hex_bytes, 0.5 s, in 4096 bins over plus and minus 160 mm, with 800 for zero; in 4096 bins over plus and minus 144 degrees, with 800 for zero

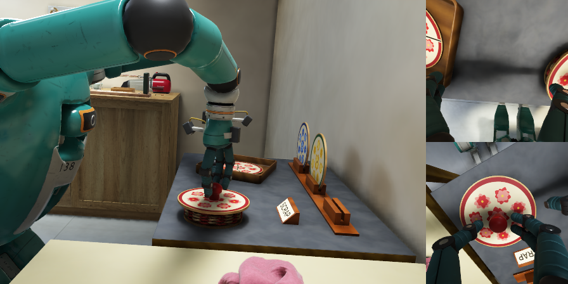R 20 266 837, -1 100 1, 40 0 92, 47, tips 0 -33 145, 12 32 147, -12 32 146. L 25 262 1021, 0 100 7, -4 7 -100, 126, tips 0 94 132, 12 -93 134, -12 -94 134. Base. Camera 338, 1 20 98, 100 -6 0

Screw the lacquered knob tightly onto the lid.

7E480A7FF7FC8004B0B278008478018007C48018007BF801800800800800800800000800800800800800800800800800800800800
